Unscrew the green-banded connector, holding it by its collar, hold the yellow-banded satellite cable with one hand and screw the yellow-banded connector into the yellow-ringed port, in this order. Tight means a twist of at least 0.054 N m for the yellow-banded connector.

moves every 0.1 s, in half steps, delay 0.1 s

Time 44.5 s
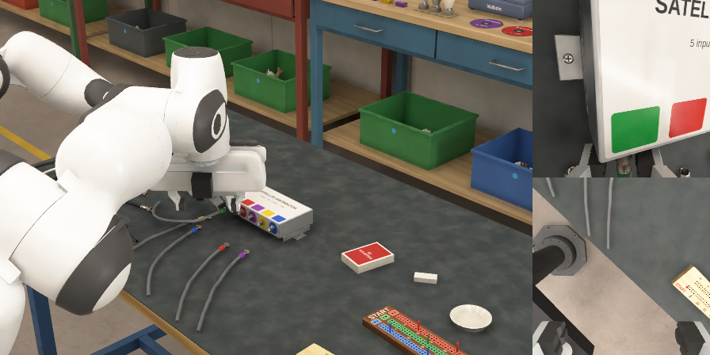C526 R473674586500599511600501493080e437616466 L473732694532595494563474427021e361635653

L498496504557500548500
L500498500553500543500
L499498501542500534500
R500500500 L500498500529500523486
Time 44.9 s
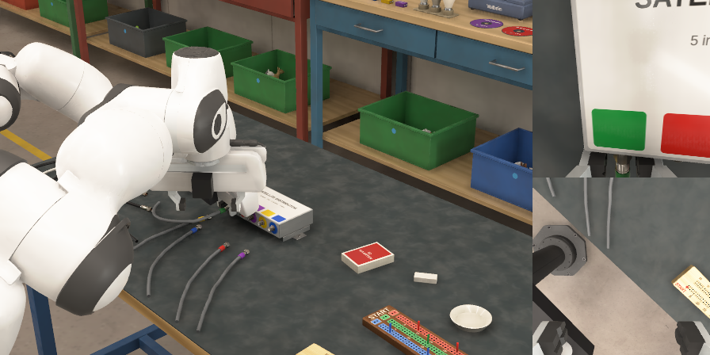C526 R472674587500599511600501493080e437616466 L473732694499595532563525427021e370640640

L500498503516500512500
L500500500
hold
hold
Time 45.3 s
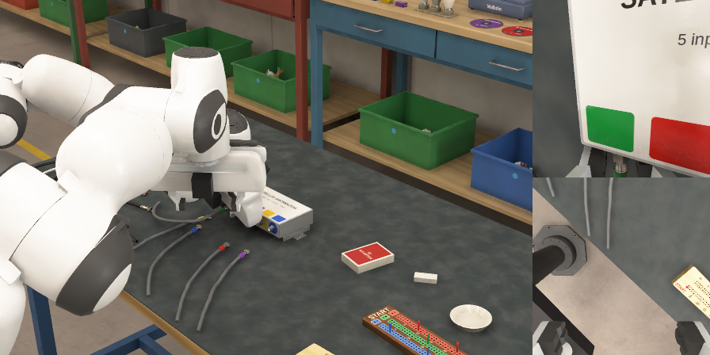C526 R472674586500599511600501493080e437616466 L473731694492591541561537430012e371642637

hold
L500500500
L500502500488500490500
L501502499466500472500
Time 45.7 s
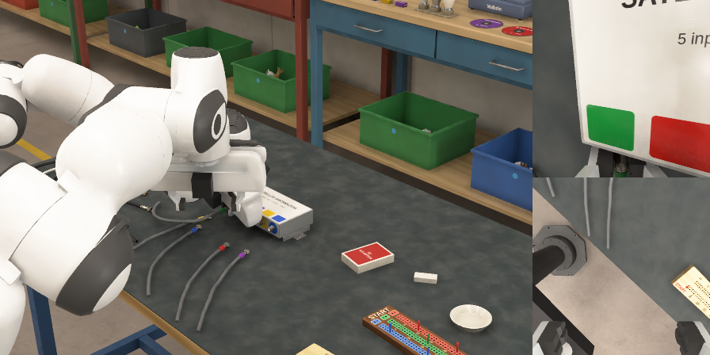C526 R472674587500599511600501493080e437616466 L473731694495592538562533429011e370641639

L501504499447500457500
L502504496437500446500e445470588
L502502496440498449500
L501502499450498457510
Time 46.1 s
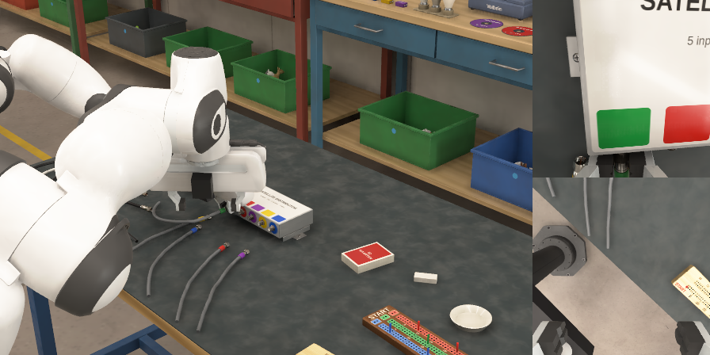C526 R472674586500599511600501493080e436616466 L473731694532595495563475426011e359634656

L503500497466498472500
L501500499486498488500
hold
R501500499
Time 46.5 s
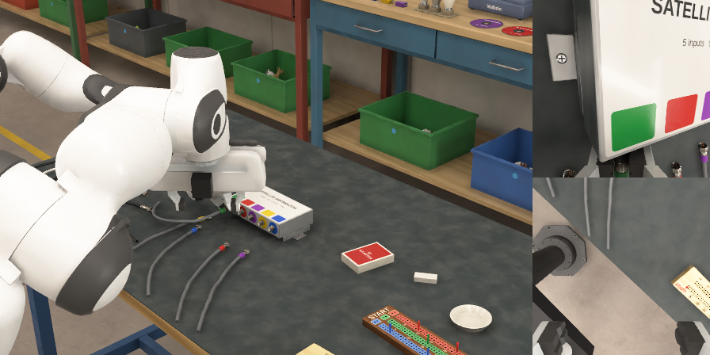C526 R472674586500599511600501493080e437616466 L473731694545587481558455432021e355635664

hold
R500500500 L500500500
L499500499511500512500
L499502501530500527500
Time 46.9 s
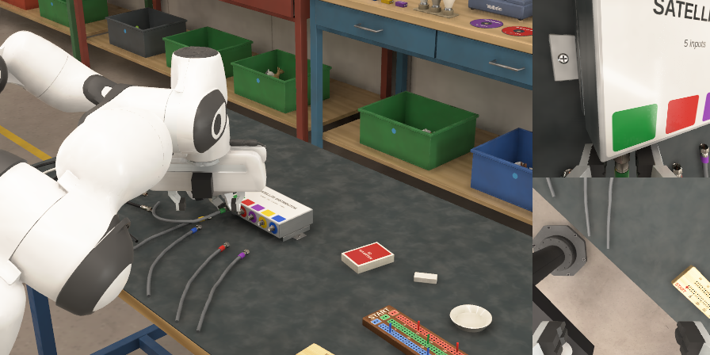C526 R472674587500599511600501493080e437616466 L473732694541590484560460431021e356635662

L502500496546502539500
R500500500 L500500500556500549500
L500498503557500548500
L499498501553500543500
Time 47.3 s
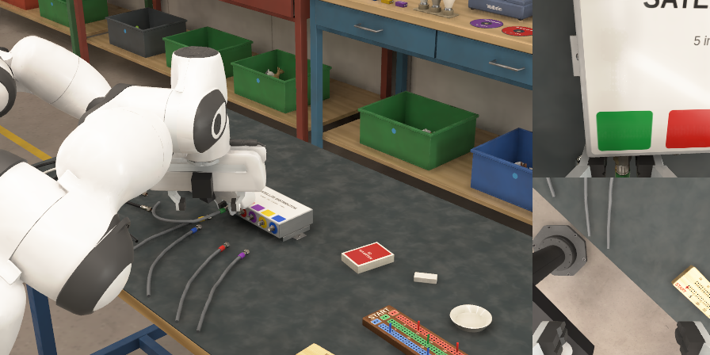C526 R472674587500599511600501493080e437616466 L473731694510598519565508424021e366637646

L497498503542500534500
R500500500 L500498500529500523486
L499498501516500512500
L500502500
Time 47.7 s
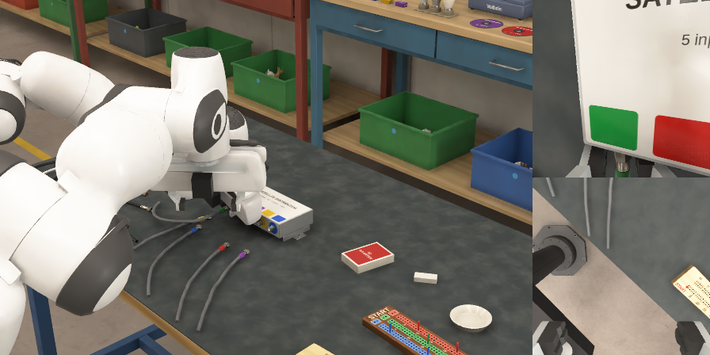C526 R472674587500599511600501493080e437616466 L473731695493591541561537430021e371641638

L500500500501500501500
hold
hold
R500500500 L500500500
L500502500486500488500
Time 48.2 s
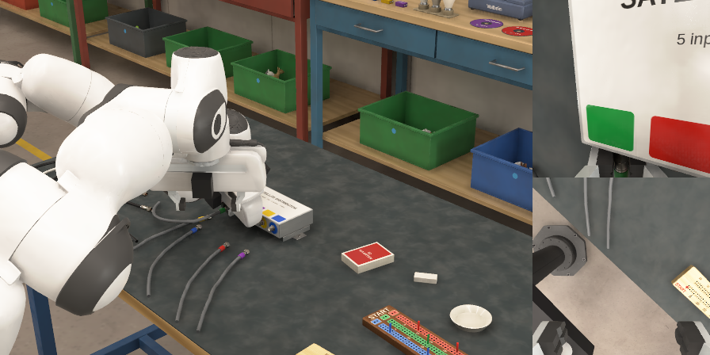C526 R472674587500599511600501493080e437616466 L473731694492591541561537430011e371642638

L501502499466500472500
L500504497447500457500
R500500500 L502504496436500448500
L502502496440498449500
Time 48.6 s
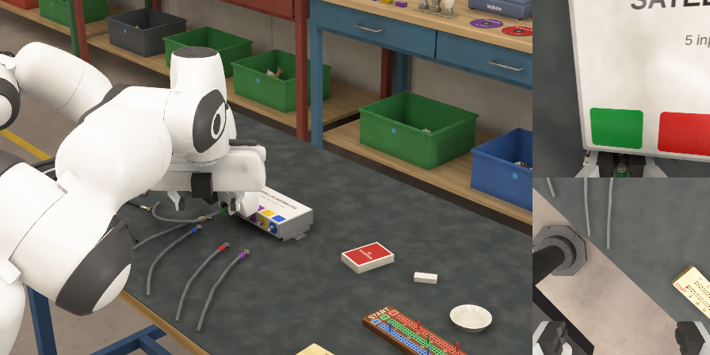C526 R472674586500599511600501493080e437616466 L473731694517598512565498424011e362635651

L502502496450498457510
L503500497466498472500
R501502501 L501500499
R501502499 L501500499500498500500
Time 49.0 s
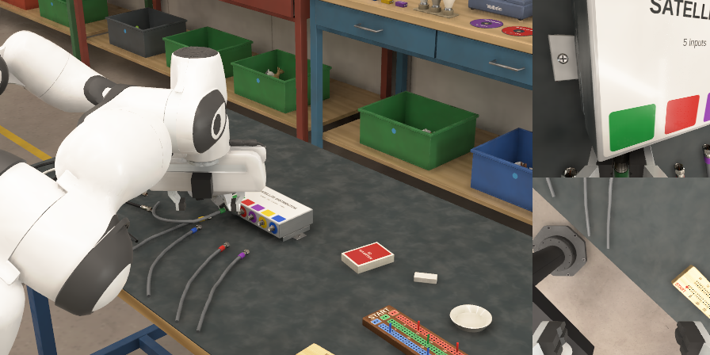C526 R472674587500599511600501493080e437616466 L474731694544587480558455432021e355635663

hold
L497502503512500510500
L499504501530500527500
R501500499 L502500496545500540500
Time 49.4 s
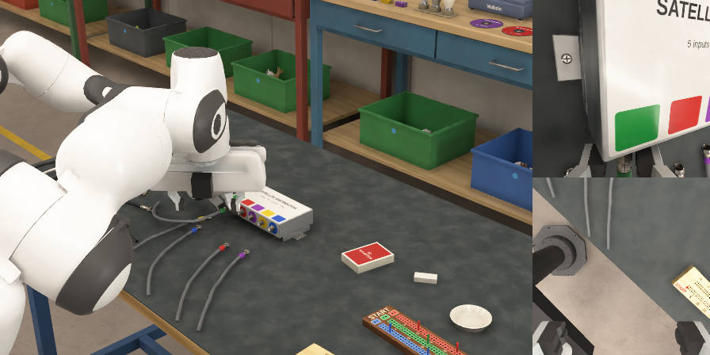C526 R472674587500599511600501493080e437616466 L473732694539591487561464429021e358635658

L500498500557500548500
L497498503557500548500
L500498500553500543500
L500498503542500534500
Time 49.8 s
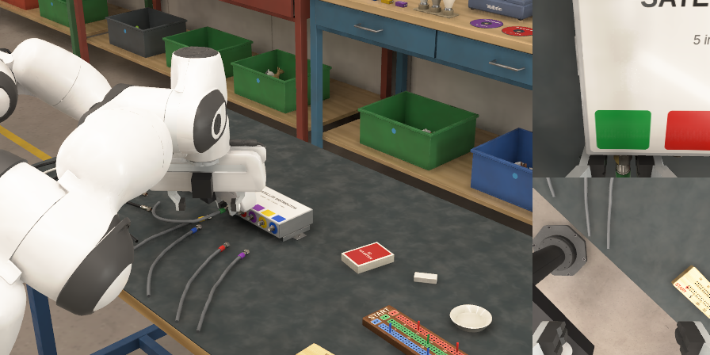C526 R472674587500599511600501493080e437616466 L473732694506597524565514425021e368638642

L500498500529500523486
L499498501516500512500
hold
hold
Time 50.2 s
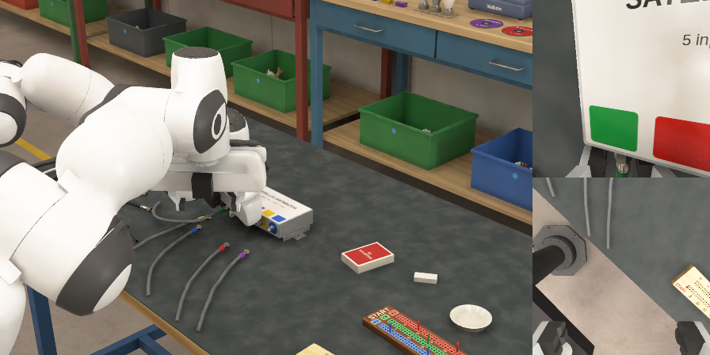C526 R472674586500599511600501493080e437616466 L473731695492591542561537430015e371642637

L500500500
hold
hold
L500500500485500489500
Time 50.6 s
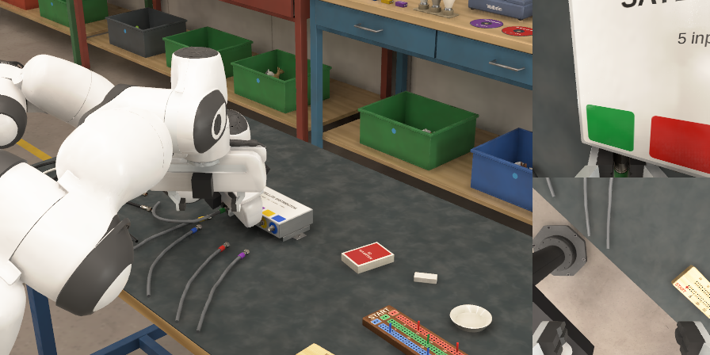C526 R472674587500599511600501493080e437616466 L473731694492591542561537430011e371642637

L501502499466500472500
L500502497447500457500
R500500500 L502502496436500448500
L502502496440498449500
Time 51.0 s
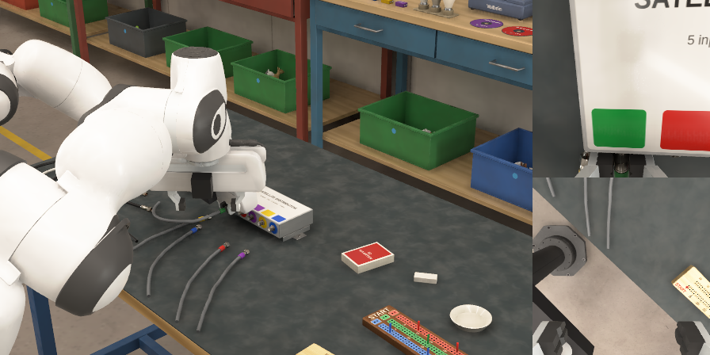C526 R472674586500599512600501493080e437616466 L473731694528596499564481425011e362635651

L503500497450498457510
L501500499467498470500
R500500500 L501500499
hold
